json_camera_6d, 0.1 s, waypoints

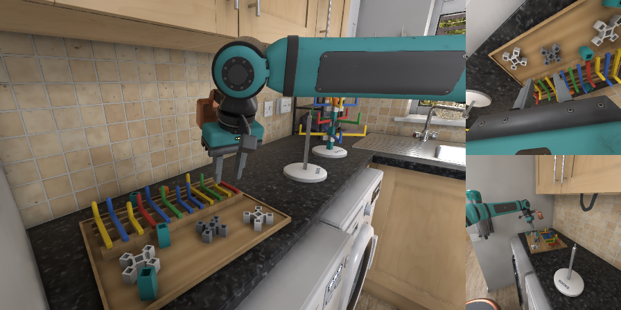R -12 42 477, -12 81 57, -89 16 -42, 39. Base. Camera 363, -2 -95 -31
{"arm": {"position": [-0.012, 0.042, 0.477], "rotation": [0.437, 0.558, -0.705, -0.891, 0.164, -0.423], "gripper": 0.039}, "base": [0.000, 0.000, 0.000]}

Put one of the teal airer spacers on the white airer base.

{"arm": {"position": [-0.101, 0.067, 0.473], "rotation": [0.415, 0.661, -0.625, -0.891, 0.157, -0.425], "gripper": 0.039}, "base": [0.000, 0.000, 0.000]}
